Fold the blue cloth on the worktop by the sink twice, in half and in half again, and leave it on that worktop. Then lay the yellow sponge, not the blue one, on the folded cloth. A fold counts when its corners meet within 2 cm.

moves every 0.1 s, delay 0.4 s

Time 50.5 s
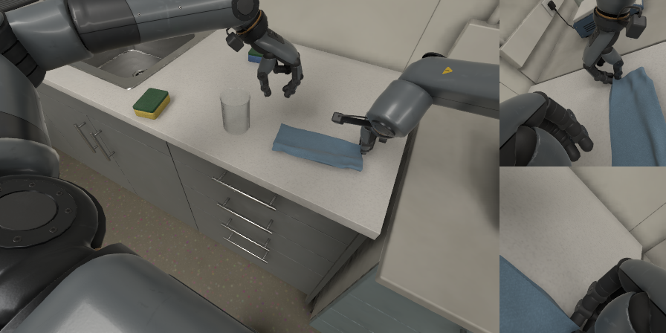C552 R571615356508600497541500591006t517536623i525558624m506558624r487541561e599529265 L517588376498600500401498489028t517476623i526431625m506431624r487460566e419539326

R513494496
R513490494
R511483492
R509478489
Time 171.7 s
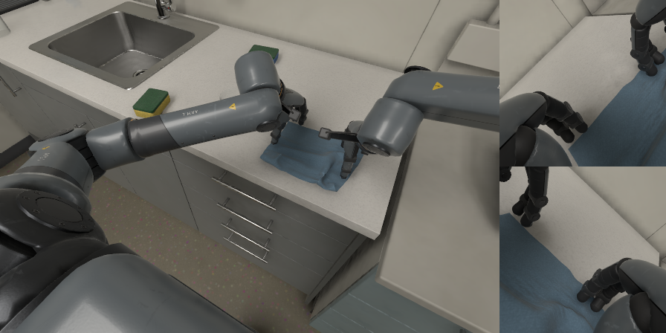C552 R558615348500600501533499595077t517498624i528591625m506592624r487540566e601526263 L525613369500600501434501425081t516502624i528405625m506404625r487460567e425582320

L501506500
L501505501
L500505501
L500504500
L500503500
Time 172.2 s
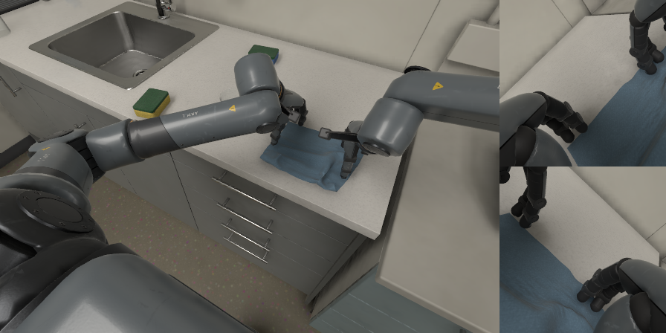C552 R558615348500600501533499595077t517498624i528591625m506592624r487540566e601527263 L525614369500600501434501425081t516502624i528405625m506404625r487460567e425583319

hold
hold
L501501500
hold
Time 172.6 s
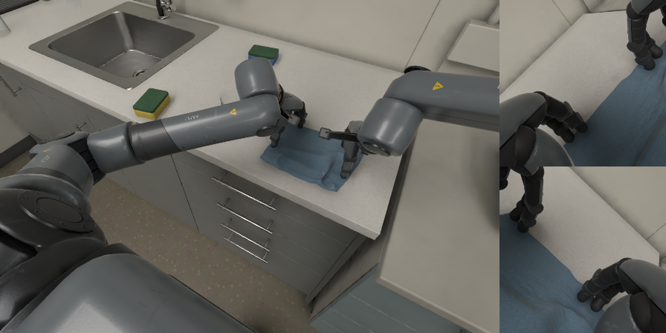C552 R558615348500600501533499595077t517498624i528591625m506592624r487540566e601526263 L525616369500600501434501425081t516502624i528405625m506404625r487460567e425583319

hold
hold
hold
L500502500
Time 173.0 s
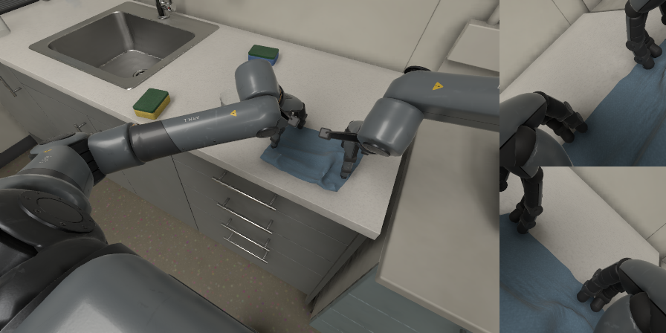C552 R558615348500600501533499594077t517498624i528591625m506592624r487540566e601526263 L525616369500600501434501425081t516502624i528405625m506404625r487460567e425583319

L500503500
L500503500
Lt501500500
L500504500
hold
Lt501500500
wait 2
R499503497 L498504498
R497503493500499500500 L496503494
R494503488 L493503489
R492503485500498500500 L491503484t501500500
R491503482 L489503482
R491503482500498500500 L489503482
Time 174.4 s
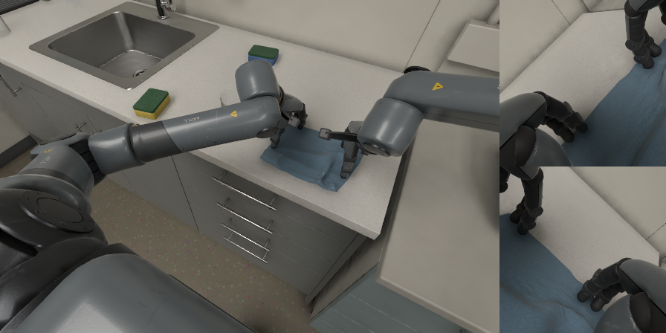C552 R558615347500600501532499595077t517498624i528591625m506592624r487540566e602526262 L524616369500600501434501425082t516502623i528405625m506404625r487460567e424583318

R490503482499497500500 L490503483499500500500m500501500
R490503482499497500500 L490503483
R491503483500498500500 L490503483t501500501
R492503484500498500500 L490503484
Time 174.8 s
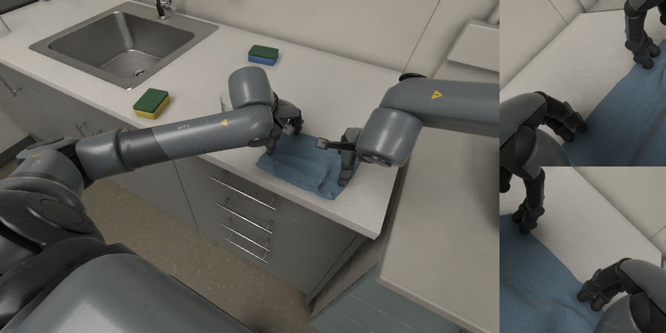C552 R555615341500600501530499595077t517498624i528591625m506593624r487540566e603524260 L521616362500600501434501425082t517502623i528405625m506404625r487460567e418583315

R493503486 L491503487
R495503489499499500500 L493503490t501500500
R496503493 L496503494t500502500i500501500m500501500
Lt500497500i500503500m500503500r500500499
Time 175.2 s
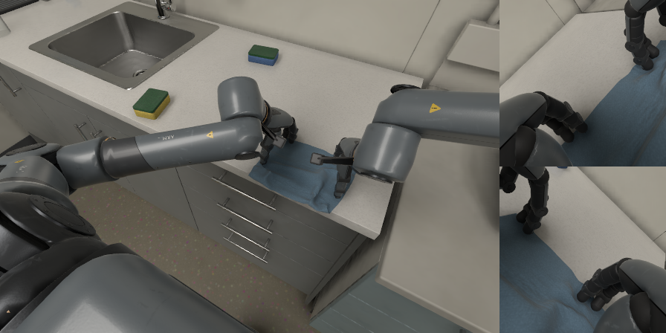C552 R551615333500600501526499596077t517499624i528591625m506593624r487540566e604523259 L516616355500600501434501425082t517503624i528405625m506404624r487460567e413583311

L499503499t500493501i500505501m500505500r500500497
R500503499 Lt500492501
Lt500494500r500500497
Lt500496500r500500497
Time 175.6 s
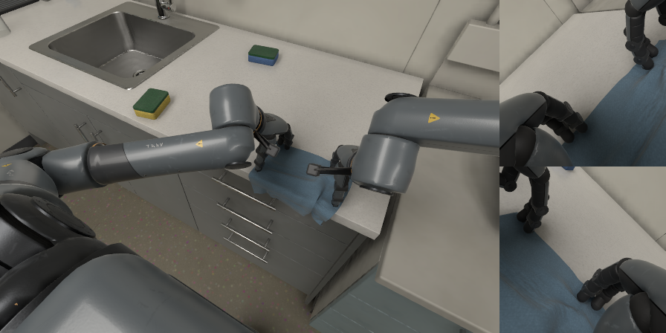C552 R549615329500600500525500597077t517499624i528591625m506594624r487540566e604522258 L514616351500600500434500425081t517503624i528405625m506404624r487460566e411582309

Lr500500497
R501503501500499500500 L501503502t500498500i500500499r500500497
R504503505500497500500 L503503507t500499500r500499498
R508503510500497500500 L505503512r500499500
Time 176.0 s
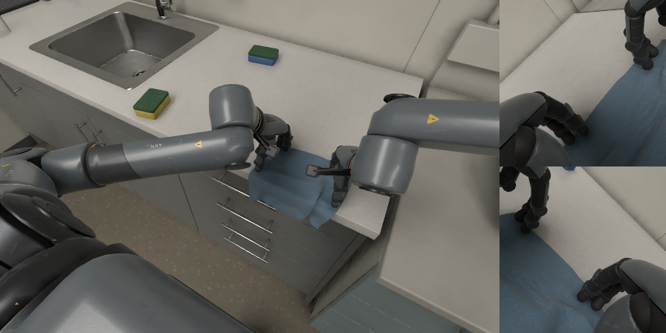C552 R549615329500600500525500597077t517499624i528591625m506593624r487540566e604522258 L514616351500600500434500425074t517499624i528409626m506409624r487460563e411582309

R512503515500497500500 L508503517r500500502
R514503519 L510503520t500499500r500500503
R513503520499499501500 L512503521r500501503
R512503520 L511503520
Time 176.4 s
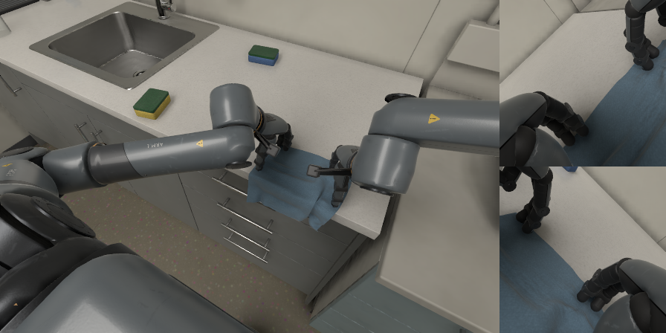C552 R550615331501600501522499598077t517498624i528591625m506592624r487540566e605523258 L515616352500600500434500425074t517500624i528410625m506409624r487459560e413582311

R513503520500500500500 L511503520r500500502
R512503520 L511503521
R512503520 L511503521t500499500
R512503519 L511503520r500500501
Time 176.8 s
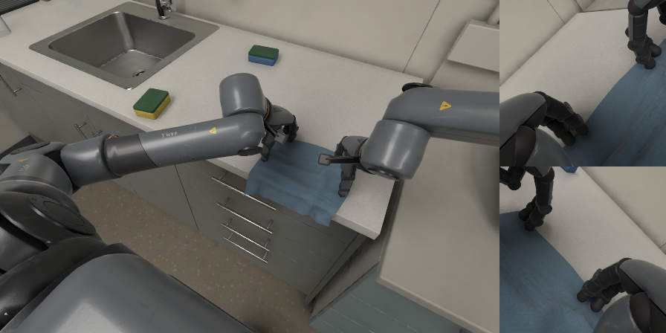C552 R554615338500600500520500598077t517498624i528591625m506591624r487540566e605524259 L519616360500600500434500425074t516500624i528409625m506410624r487459563e419583315

R511503518 L510503518
R510504516 L509503516
R508503513 L507503513
R506503509 L505503510r500500501
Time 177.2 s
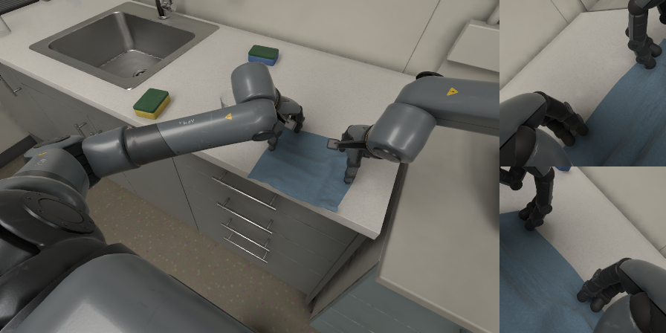C552 R560615347500600500519500598077t517498624i528591625m506591624r487540566e604527260 L524616369500600500434500425074t516501624i528409625m506410624r487459564e425584319

hold
hold
L500503501
R501503501
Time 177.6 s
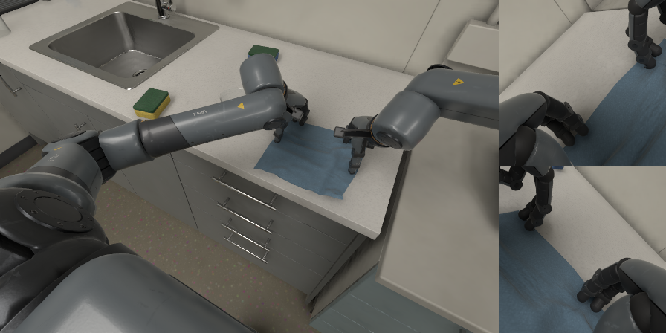C552 R563615353500600500519500598077t517498624i528591625m506591624r487540566e603529262 L528616375500600500434500425075t516501624i528409625m506410624r487459565e430584321

R501500500t500505500i500498500m500499500 L500499501t501495500i500502500m500501500
R501490498t500514501i500494500m500495500r500500498 L498488500t501485501i500507500m500506500r500500498
R501479493500501500500t500524500i499489500m500489499r500500497 L493476496t501476500i499512500m500511499r500500497
R501474481500504500500t501528498i499485499m500485498r500500497 L483468489t501471497i499515499m500515498r500500497
R500475471499506501500t500495499i500501499m500500501r500500499 L473465482500499501500t500504499i500501500m500500501r500501500
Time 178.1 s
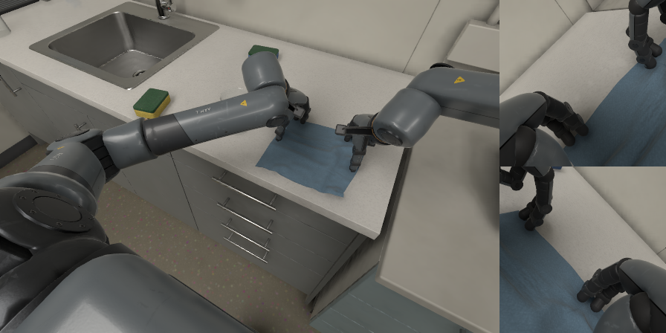C552 R563615354500600500519499598077t517498624i528591625m506592624r487540566e603529262 L528616375500600500434500425075t516501623i528409625m506410624r487459566e430584321

R500482477499505501500t499491500i500500499m500499501r500500503 L478474485499499501500t499508500i500501500m500501501r500500504
R500493490t499494500i500496500m500496501 L491490494t499505501i500503500m500503501
Ri499495501m500495500 Li500505500m500505500r500500502
Rt500505500i500495501m500495500r500500501 Li500504500m500505500
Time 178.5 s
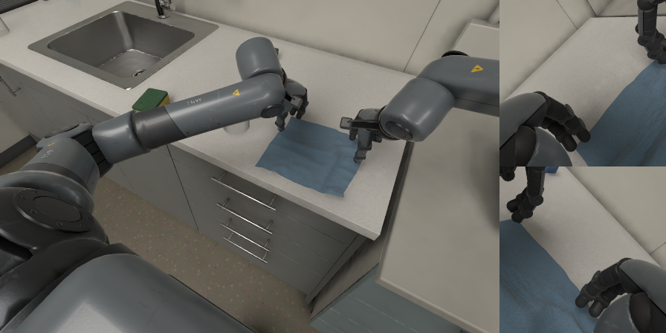C552 R564607347500600500523500597038t518524623i526578625m506579623r487540563e606522255 L523605372500600500434500425035t518474623i526423624m506422623r487459563e423579320

Ri500499500m500498500 Lt501491498i500504499m500504499r500500499
Rt501514498i500493499m500493499r500500498 Lt500499500i500501500m500501500r500500501
R499499498t500502500i500498500m500498500r500500501 L499498498r500500501
R500495492500502500500t500506499i500496499m500496499r500500499 L493493495
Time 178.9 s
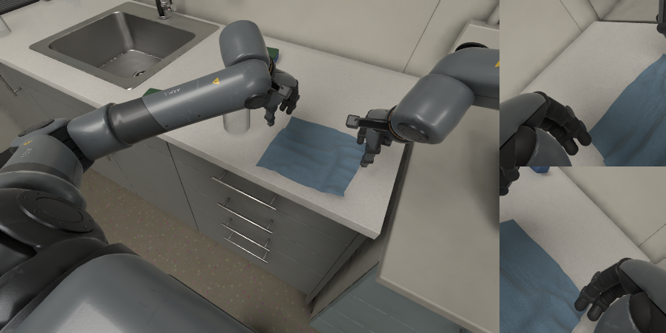C552 R564604343499600499527501596045t517516624i526577625m506577625r487540566e607520253 L519601370500600500434499425040t517481624i526425624m506424624r487460567e421577320

R501489484500504500500t499495500i500502500m500502500r500500501 L485484491t500502500
R500483475500505500500t500497500 L476475484r500500499
R500478467500506500500m500502501 L470468479
R500479468499506500500 L472469480499499501500
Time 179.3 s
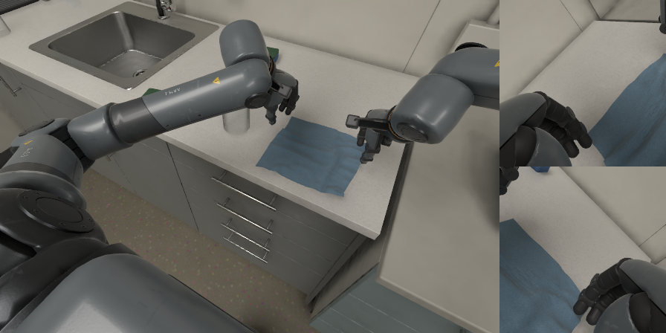C552 R564604343499600499527501596033t517523623i526573625m506572624r487540566e608520253 L518600369499600500434499425036t517479624i526426624m506426624r487460567e420577320

R500484475499505500500 L478475485
R501492487499503500500 L487486492
R501498496
hold
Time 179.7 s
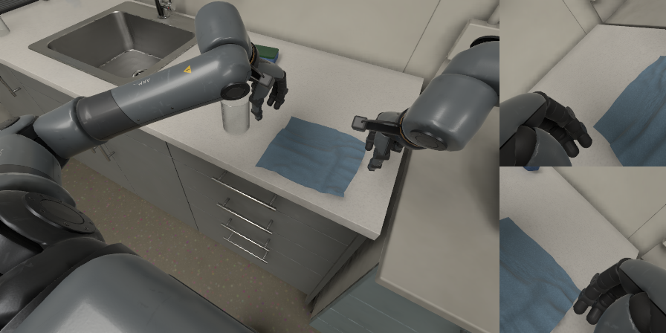C552 R564596331499600500535501594037t517520623i526574624m506574625r487540566e611513244 L508589362500600500435500424038t517480623i526426624m506426624r487460567e410571315

hold
R499501500 L501500500
R498504506 L507507501
R497509514 L515517504
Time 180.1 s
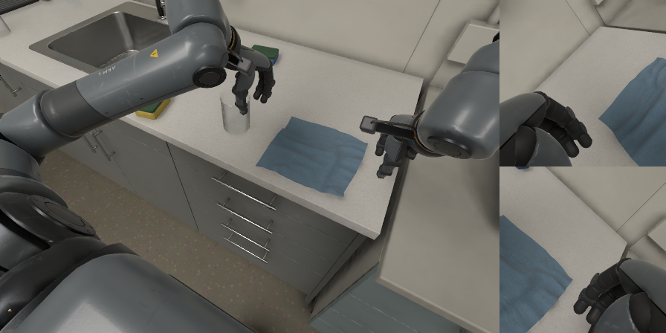C552 R564592326499600499538501592037t517520623i526574624m506574625r487540567e611512241 L503583359499600499435499424038t517481623i526426624m506426624r487460566e408569313

R495514523501500499500 L523526508500499499500
R493518528501499499500 L530532510
R493520529 L532532510501499499500
R493522527501499500500 L530531509
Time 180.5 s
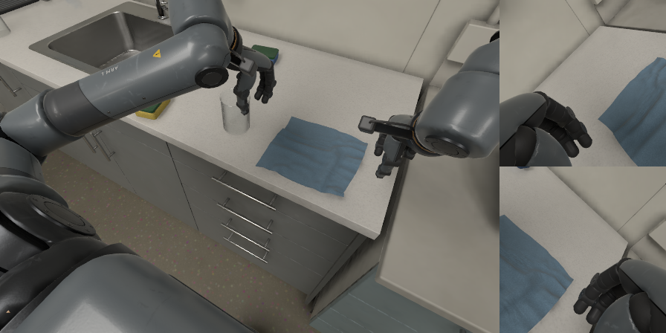C552 R564594328499600499538502592037t517520623i526574624m506574625r487540567e610513245 L505586360499600499435498424038t517481623i526426624m506426624r487460566e410570315

R494524521 L523531506
R497526513 L515531504
R498524507 L508526502
R499519504 L504520501
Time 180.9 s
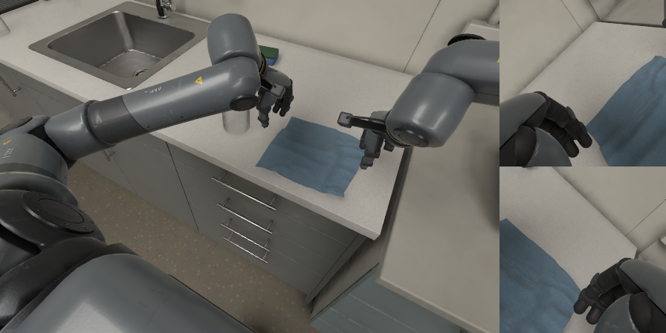C552 R561602340500600499537501593037t517520623i526574624m506574625r487540567e605519255 L518599364499600499436499423038t517481623i526426624m506426624r487460566e420577319

R499512501 L502513500
R500507500 L501507499
R500504500 L500504500
R500504500 L500504500
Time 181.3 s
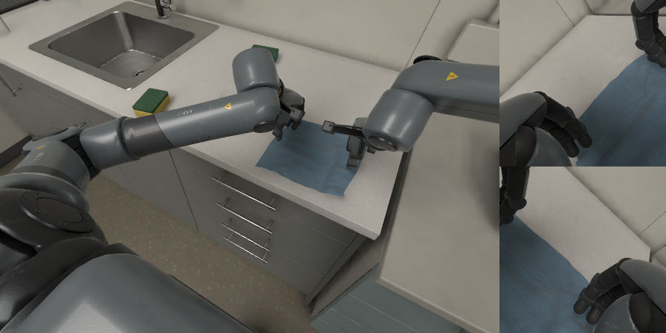C552 R559613345500600500537500593037t517520623i526574624m506574625r487540567e602525261 L524612365500600499436499423038t517481623i526426624m506426624r487460566e424582318

R500505499 L500504500
Rt500499501m500501500 L500504500
L500503501
hold
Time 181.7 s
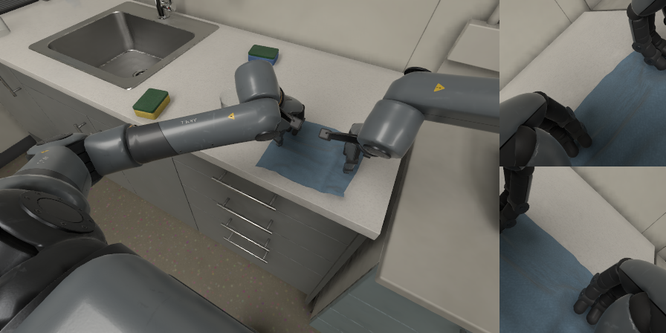C552 R559615346500600500537500593037t517520623i526574624m506574625r487540567e602526262 L524615366500600500436500423038t517481623i526426624m506426624r487460566e424583318

hold
L500502501
L500503501
L500504501
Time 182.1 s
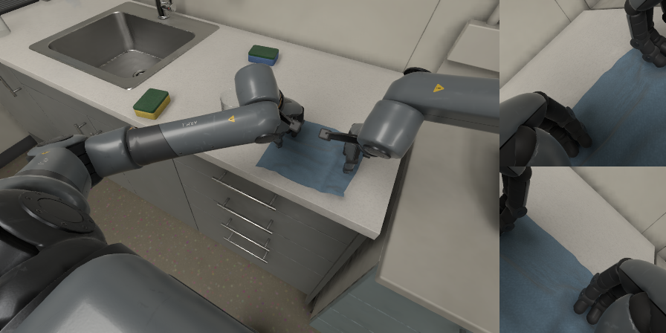C552 R559615346500600500537500593037t517521624i526574624m506574625r487540567e602527262 L524616366500600500436500423038t517481623i526426624m506426624r487460566e424584318

Rt500497500
R501506500 L500505501
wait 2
Rt500497501
Rt500496501
R500506500499500500500 L500505501499499501500i500499500
hold
Lt499500501
Li500499501m500500501
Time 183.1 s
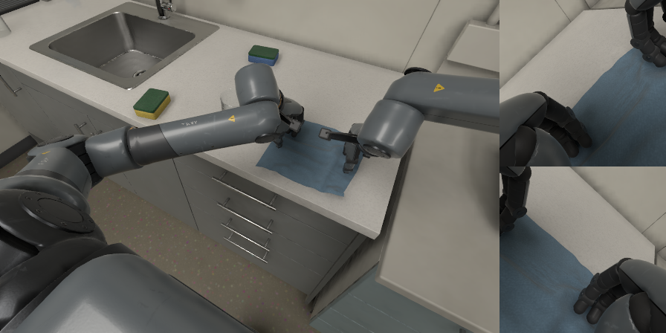C552 R559615346500600500537500593037t517520624i526574624m506574624r487540567e602527262 L524616366500600500436500423038t517481623i526426624m506426624r487460566e424584318

Rt501496500 Lt500499501
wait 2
R500505499t501498500i500499500m500499500 Lt500496500i500502500m500502500
Rt500503500i500496500m500496500 L500506501t500492500i499506500m500506500
R501506500t500504500 Lt500492499
Ri500496500m500496500 Lt500491499i499507500m500506500
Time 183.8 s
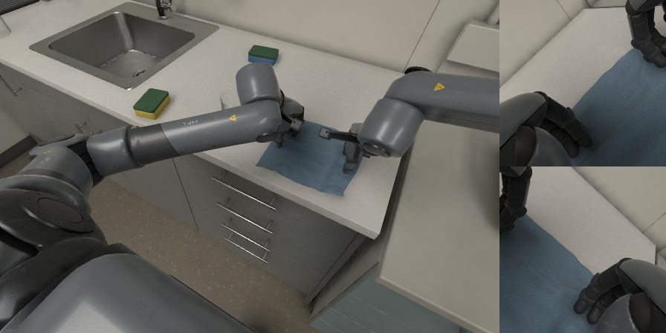C552 R559615346499600500537501593038t517519623i526574624m506574624r487540567e602527263 L524616366499600499437499423037t517480624i526426625m506426625r487460566e424584319

Rt500504500i500496500m500496500 L500506501499500501500t501491499i499507500m500506500
Rt500504500i500496500m500496500 Li499507500m500506500
Rt500505500i500496500m500496500 Lt500495500i499507500m500506500
R502506500499500499500i500496500m500496500 Lt500496500i499507500m500506500
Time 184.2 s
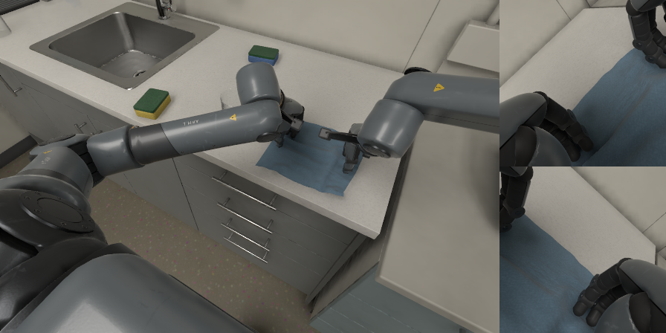C552 R559615346499600500537501593033t517521623i526570624m506570624r487540567e602527263 L524616366499600499437499423026t516475624i525432625m506432625r487460566e425584319

R502505500t500506500i500496500m500496500 Lt500495500i499507500m500506500
R501505501499500500500t500506500i500496500m500496500 Lt500495500i499507500m500506500
R501506500t500506500i500496500m500496500 Lt500495500i499507500m500506500
R501506500t501506500i500496500m500496500 L499507500499500500500t500495500i499507499m500506500
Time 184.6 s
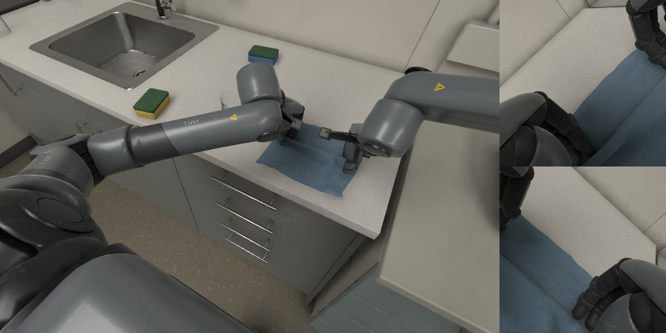C552 R559615346499600499536501593027t517522624i525566624m506565624r487540567e602527263 L524616366499600499437499423011t517468624i525441625m506440625r487460566e425584319

Rt501507499i500496500m500496500 Lt500494499m500506499
Rt501508499i500496500m500495500 Lt500497499i500503499
R502505501499500500500i500496500m500495500 L500506501t501490496i499508497m500504497r500500499
Rt500506500i500496500m500495500 Lt502480492i499513495m500509495r500500497
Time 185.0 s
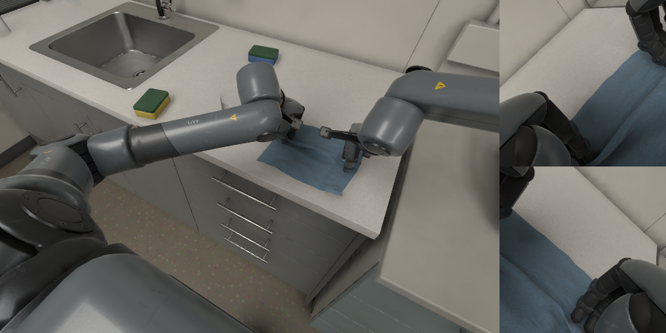C552 R559615346499600498536502593019t516525624i525561624m506560624r487540567e602527263 L524616366500600499437499423000t517463624i524448625m506447625r487460566e424584319

R501506500t500504500i500496500m500495500 L500506501t504471487i499518492m500512492
Rt500504500i500496500m500495500 Lm500512493r500500497
Rt500505500i500495500m500495500 Lr500500497
Rt500505500i500495500m500496500 L499506501r500500497
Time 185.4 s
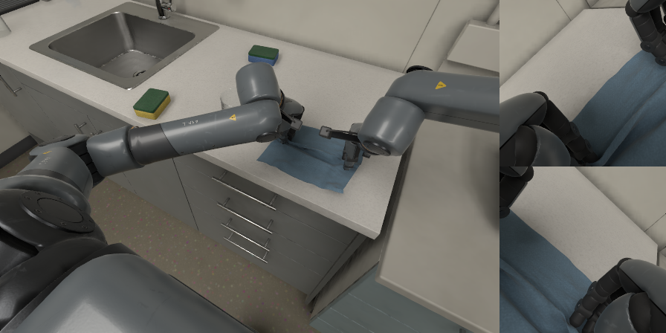C552 R559615346499600498536502593006t517532623i524556624m506554624r487540567e602527262 L524616366500600499437499423000t516462624i524449625m506450624r487460565e424584318

Rt500507500i499494499 Lr500500497
Rt501511497i500494498m500495498 Lr500500497
Rt502521493i499489496m500490495r500500497
R501506500t504530487i499485494m500486492 L500506501r500499498
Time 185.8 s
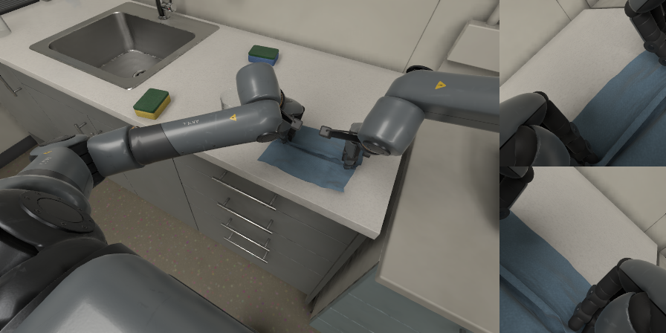C552 R559615346499600498536502593001t516534624i524553625m506550625r487540567e602527263 L525616366500600499437499423000t516462624i524449625m506450624r487460561e425584319

Rt504530487i499485494m500486492r500500497
Rr500500497 Lr500499499
Rt504530487r500500497 Lr500499499
Ri499486494r500500497 Lr500499499
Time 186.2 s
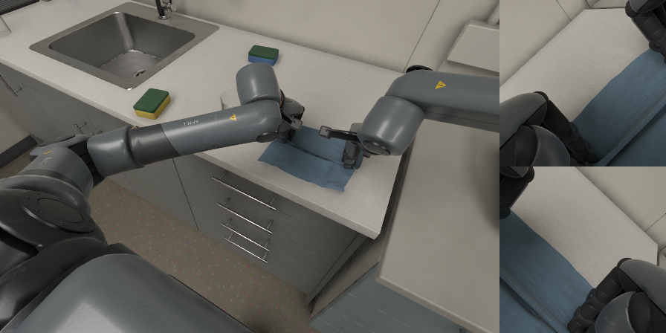C552 R559615346499600498536502593000t516536624i524549625m506548625r487540564e602527263 L525616366500600499437499423000t516462624i524449625m506450624r487459558e425584319

Rr500500497 Lr500499499
hold
R502497501r500501498 L500498501
R502486502r500501498 L500487501
